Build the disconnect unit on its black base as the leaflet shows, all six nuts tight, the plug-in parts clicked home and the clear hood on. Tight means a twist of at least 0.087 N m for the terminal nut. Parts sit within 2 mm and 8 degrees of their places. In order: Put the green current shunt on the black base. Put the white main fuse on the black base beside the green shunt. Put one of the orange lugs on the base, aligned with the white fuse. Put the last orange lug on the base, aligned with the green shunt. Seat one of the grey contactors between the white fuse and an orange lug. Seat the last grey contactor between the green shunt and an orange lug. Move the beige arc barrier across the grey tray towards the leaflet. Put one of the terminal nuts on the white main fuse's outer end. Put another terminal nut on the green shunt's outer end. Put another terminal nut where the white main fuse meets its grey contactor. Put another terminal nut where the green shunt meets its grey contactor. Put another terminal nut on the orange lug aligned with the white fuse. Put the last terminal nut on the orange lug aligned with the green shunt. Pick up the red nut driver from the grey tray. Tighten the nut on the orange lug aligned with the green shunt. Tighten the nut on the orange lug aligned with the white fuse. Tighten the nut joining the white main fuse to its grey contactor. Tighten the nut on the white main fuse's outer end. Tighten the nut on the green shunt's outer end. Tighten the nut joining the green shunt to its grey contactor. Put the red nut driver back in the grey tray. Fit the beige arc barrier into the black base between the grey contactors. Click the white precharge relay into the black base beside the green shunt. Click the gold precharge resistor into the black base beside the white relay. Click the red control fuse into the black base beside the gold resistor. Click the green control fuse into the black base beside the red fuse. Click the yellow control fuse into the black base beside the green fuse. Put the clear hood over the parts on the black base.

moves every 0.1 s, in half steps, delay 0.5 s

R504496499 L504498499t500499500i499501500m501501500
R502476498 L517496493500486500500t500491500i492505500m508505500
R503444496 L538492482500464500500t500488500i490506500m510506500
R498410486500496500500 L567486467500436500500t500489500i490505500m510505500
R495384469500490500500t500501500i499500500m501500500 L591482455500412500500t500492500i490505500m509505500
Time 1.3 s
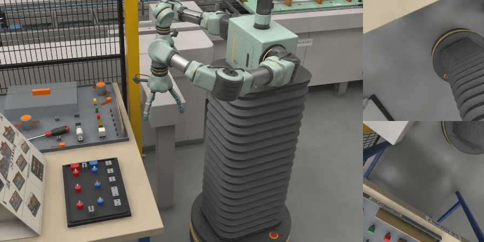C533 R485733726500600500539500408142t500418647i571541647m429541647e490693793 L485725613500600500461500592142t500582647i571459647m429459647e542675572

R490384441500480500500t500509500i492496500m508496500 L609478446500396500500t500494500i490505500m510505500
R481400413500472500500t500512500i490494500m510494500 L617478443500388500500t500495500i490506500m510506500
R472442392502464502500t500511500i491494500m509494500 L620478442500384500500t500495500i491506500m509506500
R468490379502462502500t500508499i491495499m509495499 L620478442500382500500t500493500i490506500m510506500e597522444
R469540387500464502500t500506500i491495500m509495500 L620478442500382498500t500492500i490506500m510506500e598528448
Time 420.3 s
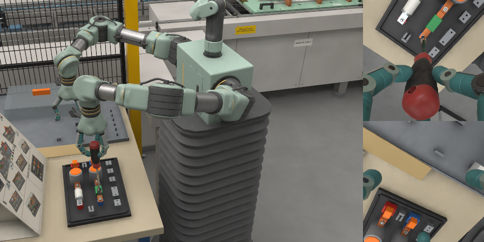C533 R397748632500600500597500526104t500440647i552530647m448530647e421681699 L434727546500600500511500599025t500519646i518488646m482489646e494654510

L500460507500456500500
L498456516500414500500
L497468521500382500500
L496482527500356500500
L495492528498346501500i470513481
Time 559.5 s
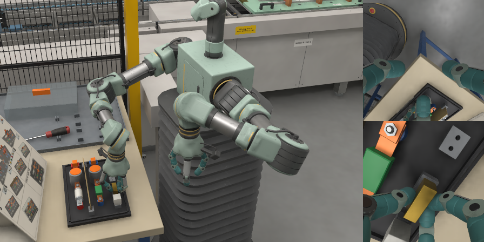C533 R447779560494600503596505527010t500482646i506508643m494508643e429715625 L510716507500600501491501400048t500532646i528484646m472484647e573675482

R500516507
R500520507
R500524507
R500522507
R499498503500500500500
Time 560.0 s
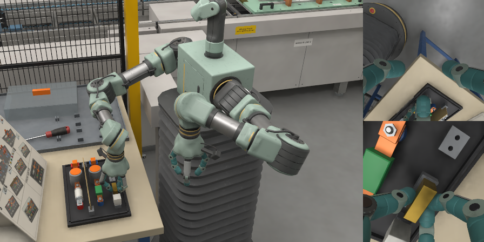C533 R447779560496600504596503526010t500482646i506508643m494508643e429716625 L510716506500600501491501400048t500532646i528484646m472484647e573675482

R499496506
hold
hold
hold
hold
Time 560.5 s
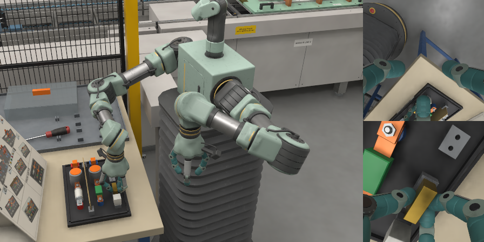C533 R447780560496600504597503526009t500482645i506508643m494508643e429716625 L510716507500600501491500400048t500532646i528484646m472484647e573675482

R499502506502500499500
hold
R500504507
hold
hold
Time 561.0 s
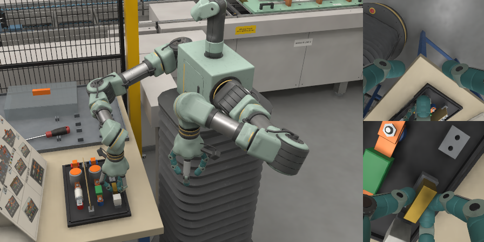C533 R447779560496600504596503526010t500482646i506508643m494508643e429716625 L510716506500600501491501400048t500532646i528484646m472484647e573675482

R499504506
R497500507
hold
R500500507
R502498506
R502500506
R501502504
R501504504
hold
R502506506
hold
R501502504
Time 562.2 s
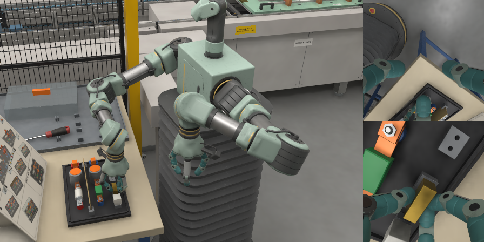C533 R447779560496600504596503527010t500482646i506508643m494508643e429715625 L510716506500600501491501400048t500532646i528484646m472484647e573675482

R501502502
R502500503
R499498503
R499500503
R498498501
R498496504
R496498505
R497502502
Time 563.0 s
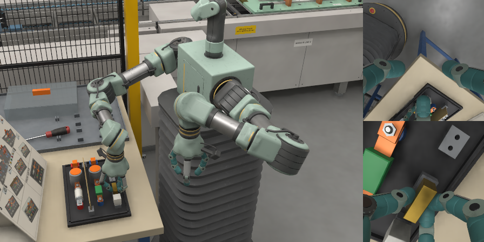C533 R447779560496600504596503526010t500482646i506508643m494508643e429715624 L510716507500600501491501400048t500532646i528484646m472484647e573675482

hold
R497504502
hold
R495504503
R494500506
R498500504
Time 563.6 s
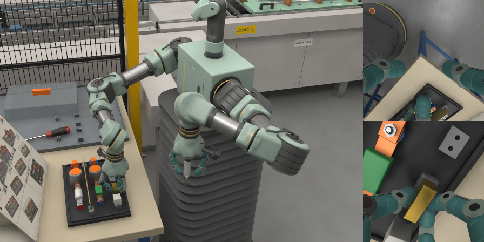C533 R447779560496600505596503526010t500482646i506508643m494508643e429715624 L510716507500600501491501400048t500532646i528484646m472484647e573675482

R499502503
hold
R499504503
R501506504
R499504506
R500502507
hold
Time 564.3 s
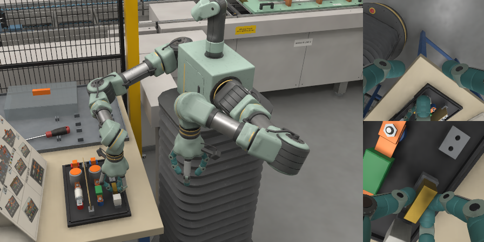C533 R447779560496600505596502526010t500482646i506509643m494509643e429715625 L510716506500600501491501400048t500532646i528484646m472484647e573675482

R501500509
R503498508
R504500509
R506498508
R502498506
R501500504
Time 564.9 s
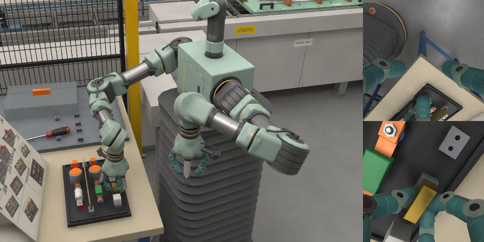C533 R447779560496600504596503526010t500482646i506508643m494508643e429715625 L510716506500600501491501400048t500532646i528484646m472484647e573675482

R501502504
R501504504
hold
R501506504
R503506505
R505504504
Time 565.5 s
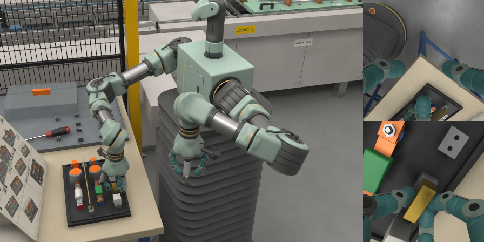C533 R447779560496600504596503527009t500481646i506508643m494508643e429715625 L510716506500600501491501400048t500532646i528484646m472484647e573675482

R505502504
R504502502i491491494m509490494
R506500501
R504498499
hold
R504498499
R503498498
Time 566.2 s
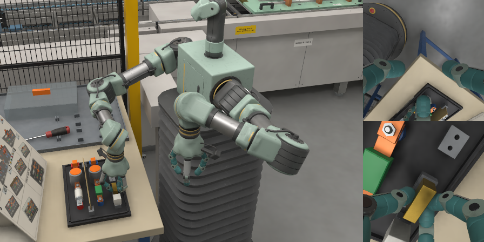C533 R447779560496600504596503526009t500481646i506508643m494508643e429715625 L510716507500600501491501400048t500532646i528484646m472484647e573675482

R503500501
R501502502
hold
R501504502
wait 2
R499502498
R498502501
hold
R499502503i490490492
R499504503
hold
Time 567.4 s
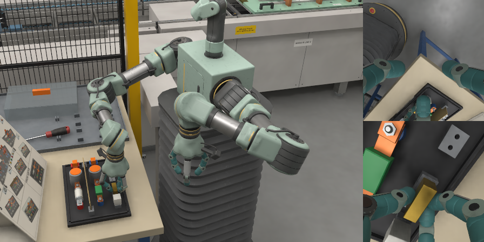C533 R447779560496600505596503526010t500482646i506508644m495508643e429715624 L510716507500600501491501400048t500532646i528484646m472484647e573675482

R497502502
R494500502
hold
R494498502
R495498503
R498500504
R499502506
R499504506
hold
R498506504
R496504505
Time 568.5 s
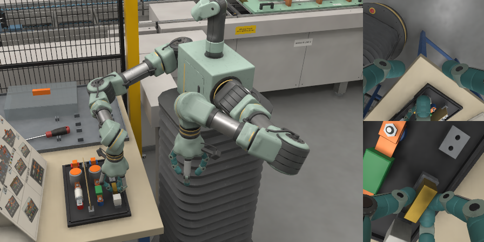C533 R447779560496600505596502526010t500482646i506509643m494509644e429715624 L510716507500600501491501400048t500532646i528484646m472484647e573675482

R494500509
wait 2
R497498507
R499500506
R499502506
R501504504
hold
R499506506
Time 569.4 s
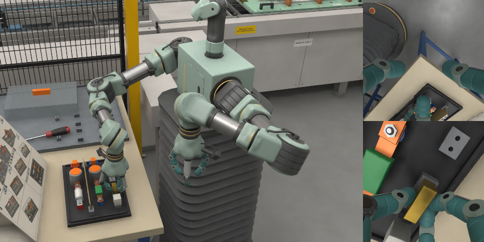C533 R447779560496600504596502527010t500482646i506509643m494509644e429715625 L510716506500600501491501400048t500532646i528484646m472484647e573675482

R498506508
R499502510
R501502512
R499500513i491490494
R501498512
R502500506
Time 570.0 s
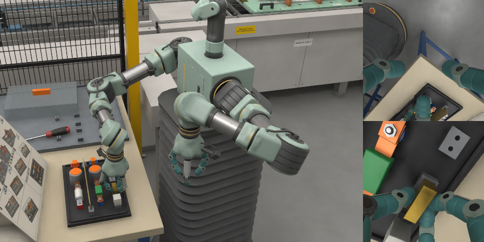C533 R447779560496600504596503527010t500482646i506508643m494508644e429715625 L510716507500600501491501400048t500532646i528484646m472484647e573675482

R503502505
R502504503
R502506506
R501506504
R502506506
R504504507
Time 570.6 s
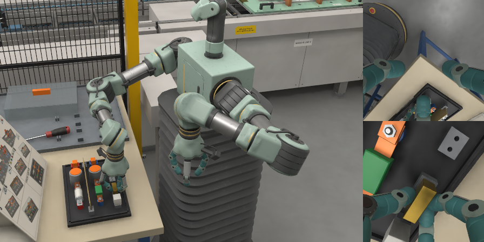C533 R447779560496600504596503527009t500482646i505508643m494508644e429715625 L510716506500600501491501400048t500532646i528484646m472484647e573675482

R506502508
R507502510
R507500507
R503500505
R502502503
hold
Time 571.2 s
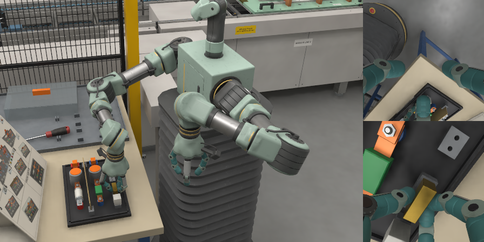C533 R447779560496600504596503526009t500481646i506508643m494508644e429715625 L510716507500600501491501400048t500532646i528484646m472484647e573675482

R502504503
R501506504
R503506505
R505504504
R506502501
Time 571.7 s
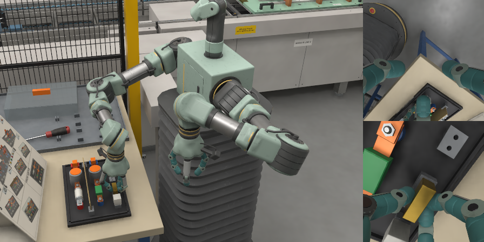C533 R447779560496600504596503526009t500481646i506507643m494507644e429715625 L510716507500600501491501400048t500532646i528484646m472484647e573675482

R508502502
R506500501
R507500500
R504500502
R504502502
R502504503
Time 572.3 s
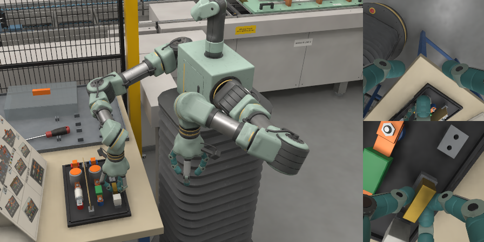C533 R447779560496600504597503526009t500481646i506507644m494507643e429715624 L510716507500600501491501400048t500532646i528484646m472484647e573675482

hold
R502506503
R503504501
R503502498
hold
R502502496
R501500497
R501500502
hold
R501502502
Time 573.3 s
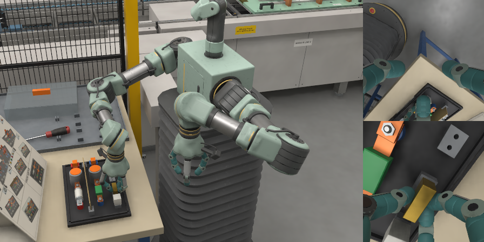C533 R447779560496600505597503526009t500481646i506507644m494507643e429715624 L510716507500600501491501400048t500532646i528484646m472484647e573675482

R501504502
hold
R498502501
R500500500
R500502500
R499504503
Ri490491492m507490494
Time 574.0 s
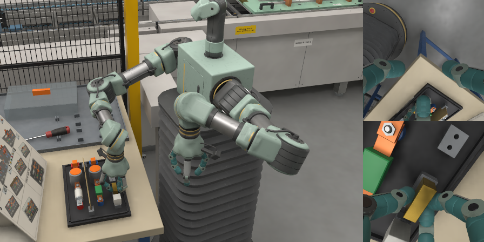C533 R447779560496600505597503526009t500481646i506508644m494508643e429715624 L510716507500600501491501400048t500532646i528484646m472484647e573675482

R501506504
R499506503
R497502502
R498502501
R499502503
R499504503
R501504504
hold
R499504503
R498502504
R495502503
R492500503
R493498504
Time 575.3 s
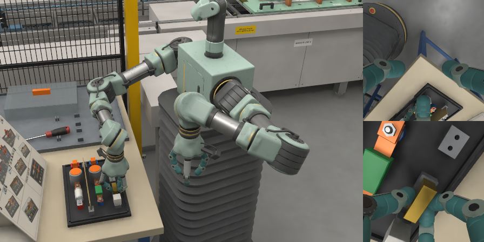C533 R447779560496600504596503526009t500481646i506508643m494508643e429715624 L510716507500600501491501400048t500532646i528484646m472484647e573675482

hold
R492498506
R494496506
R499498506m510489493
R501502504
R501504504
R499506506
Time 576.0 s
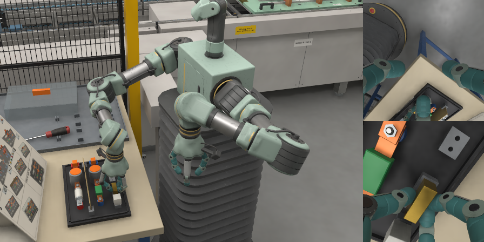C533 R447779560496600505596502527010t500482646i505509643m494509644e429715625 L510716507500600501491501400048t500532646i528484646m472484647e573675482

R499508506
R497506507
R497504509
R498502511
hold
R499500510
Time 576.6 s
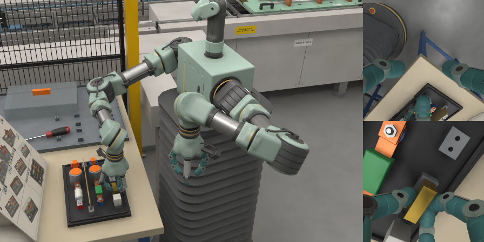C533 R447779560496600504596503527010t500482646i505509643m494509644e429715625 L510716507500600501491501400048t500532646i528484646m472484647e573675482

R499498510
R500500507
R500504507i492490494
R501504504
hold
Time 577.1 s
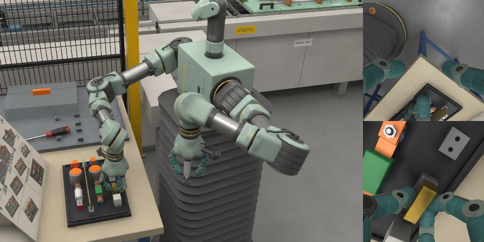C533 R447779560496600504596503527010t500482646i505509643m494509644e429715625 L510716506500600501491501400048t500532646i528484646m472484647e573675482

hold
hold
R501498504
R500500507
R500498507
R500498507
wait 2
R500494507
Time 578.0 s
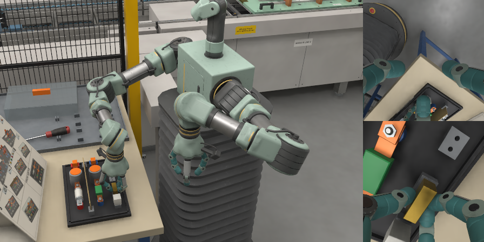C533 R447779560496600504596503526010t500482646i506508643m494508644e429715625 L510716506500600501491501400048t500532646i528484646m472484647e573675482

R500492507
R499488506
R499486506
hold
R501488504
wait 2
R501494504
R501498504
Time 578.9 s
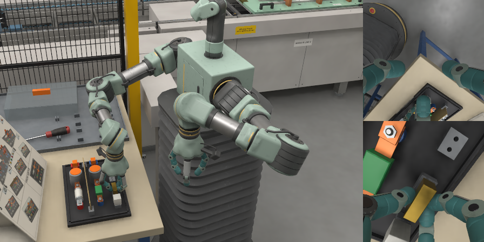C533 R447779560496600505596502527010t500481646i506508644m494508644e428714625 L510716506500600501491501400048t500532646i528484646m472484647e573675482

R501502504
R501504504
R501504504
R501504504
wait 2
R501506504
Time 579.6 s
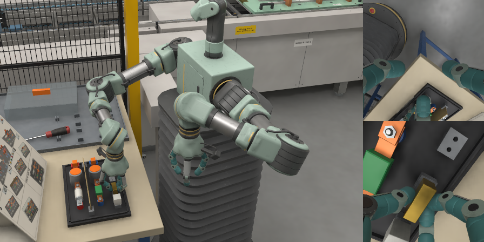C533 R447779560496600504596503526010t500481646i506508644m494508644e429714625 L510716507500600501491501400048t500532646i528484646m472484647e573675482

R501510504
R501514504i490490492m509490493
R501516504
R499518506
R499520506
hold
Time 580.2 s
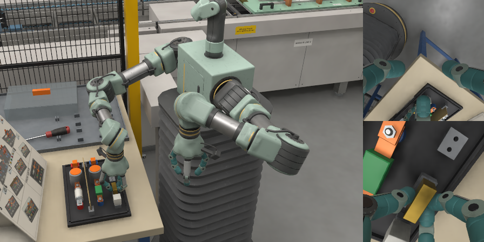C533 R447779560496600504596503526009t500481646i506508644m494508644e429714625 L510716507500600501491501400048t500532646i528484646m472484647e573675482

R499498503500500500500i491490494
hold
hold
hold
hold
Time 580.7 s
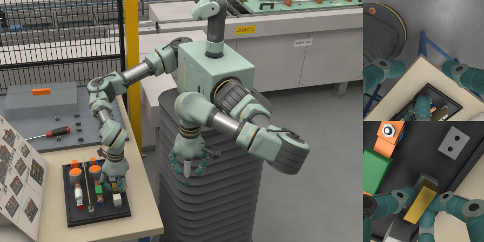C533 R447780560496600504596503526009t500482646i506508643m494508643e429715625 L510716507500600500491500400048t500532646i528484646m472484647e573675482

hold
hold
R499500506
R499498506
R499494506
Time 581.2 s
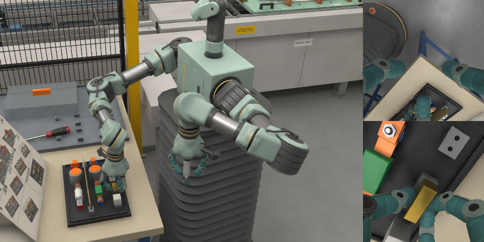C533 R447779560496600504596503526010t500482646i506508643m494508643e429715625 L510716507500600501491501400048t500532646i528484646m472484647e573675482

R498490504
R498488504
R498484504
R499480506500502500500
R501498504500500500500
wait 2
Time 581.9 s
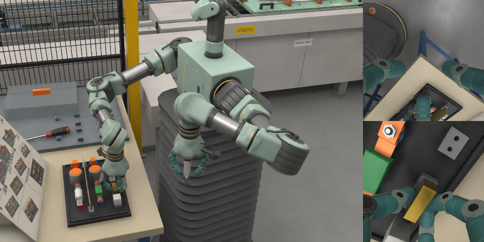C533 R447779560496600504596503527010t500481646i506508644m494508644e429714625 L510716506500600501491501400048t500532646i528484646m472484647e573675482

hold
hold
hold
Rt500517492i488488490m513489491
R499498503500502500500t500523488i482485484m519485485
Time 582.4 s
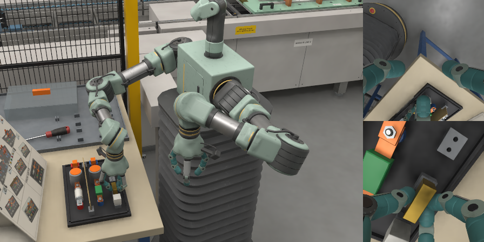C533 R447779560496600504596503527009t500481646i506508644m494508644e428714625 L510716507500600501491500400048t500532646i528484646m472484647e573675482

R499500503t500523487i481484483m519485484
R499502503503502501500t500524487i480484483m520484483
R499506503504500502500i481484483
R499510503505500504500
R501514502507500503500
R501516502507500503500
R499518503
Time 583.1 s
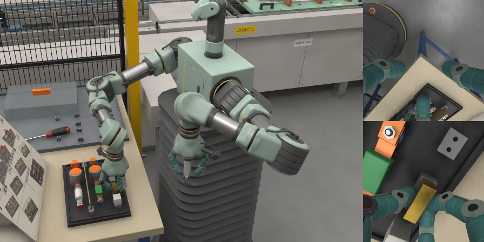C533 R447779560496600504597503526009t500482646i505508643m495508643e429714625 L510716507500600501491501400048t500532646i528484646m472484647e573675482

R499520503504500502500
R499524503
R499528503
R498530504i481484484
R498498501
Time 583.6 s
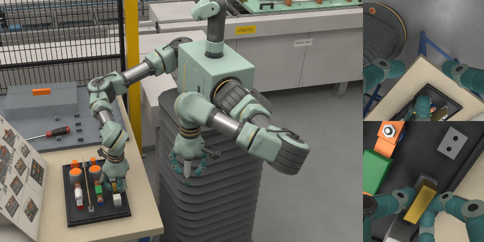C533 R447780560494600508597503526009t500482646i505508643m495508643e430713622 L510716507500600501491501400048t500532646i528484646m472484647e573675482

R499498503
hold
hold
hold
hold
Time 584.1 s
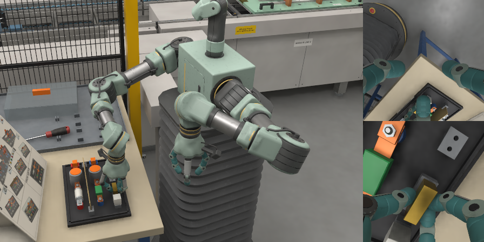C533 R447780560493599509597504526009t500483646i505509643m495509643e430713621 L510716507500600500491500400048t500532646i528484646m472484647e573675482

hold
R499496503
R499494503
R499490503
R499486503
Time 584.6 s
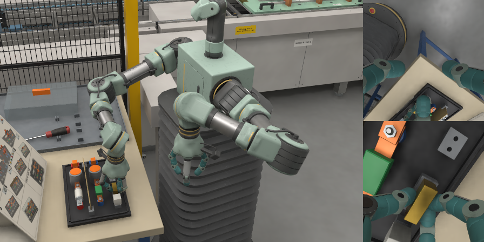C533 R447780560494599509597504526009t500483646i505509643m495509643e430713621 L510716507500600501491501400048t500532646i528484646m472484647e573675482

R499484503
R499482503
R501480502
R501478502
R501478502
R501482502
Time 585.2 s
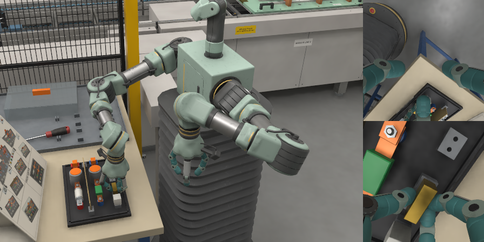C533 R447779560494599509597503526009t500483646i505509643m495509643e430712622 L510716506500600501491501400048t500532646i528484646m472484647e573675482

R502488503
R501488502
hold
hold
R502496503
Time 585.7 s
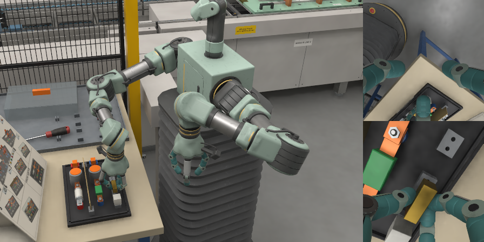C533 R447776560494599509597504526009t500482646i505508643m495509643e429710621 L510716507500600500491500400048t500532646i528484646m472484647e573675482

hold
hold
R502500503
R502504503
R502508503
R502510503
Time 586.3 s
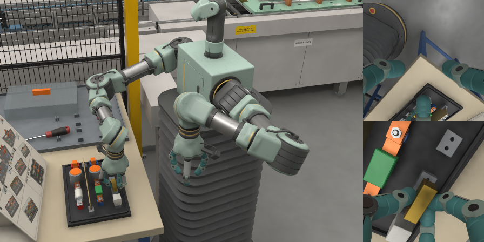C533 R447775560494599509596504526009t500482646i505508643m495509643e429709621 L510716507500600501491501400048t500532646i528484646m472484647e573675482

R502512503
R502512503
R502514503
R502514503
R501516504
R501516504
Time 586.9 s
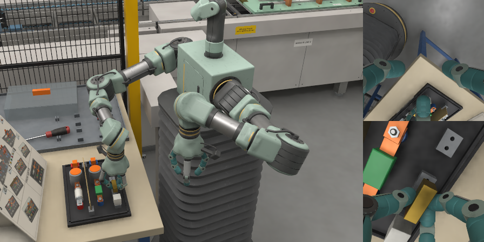C533 R447776560494599509597504526009t500482646i505508643m495509643e430710621 L510716507500600501491501400048t500532646i528484646m472484647e573675482

R501518504
R501522504
R501522504
R501522504
hold
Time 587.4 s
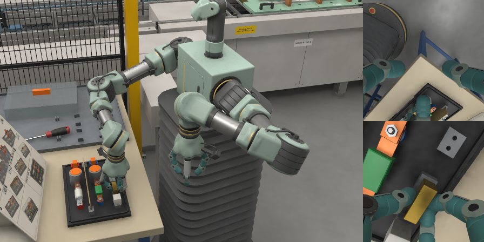C533 R447779560494599509597504526009t500482646i505508643m495508643e430712621 L510716507500600501491501400048t500532646i528484646m472484647e573675482

R499498503
hold
hold
hold
hold
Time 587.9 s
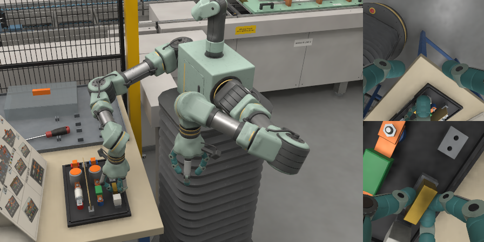C533 R447780560493599509597504526009t500483646i505508643m495508643e430713621 L510716507500600500491500400048t500532646i528484646m472484647e573675482

hold
R502496503
hold
hold
hold
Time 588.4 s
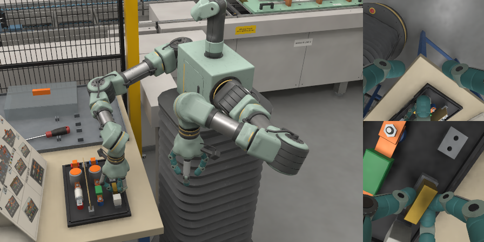C533 R447780560494599509597504526009t500483646i505509643m495509643e430712621 L510716507500600501491501400048t500532646i528484646m472484647e573675482

Rt500515492i487489490m513489490
Rt500504498i497497498m503497498
Rt500499500i501500500m499500500
Rt500498500i502501500m498501500
Rt500497500i503502500m497502500
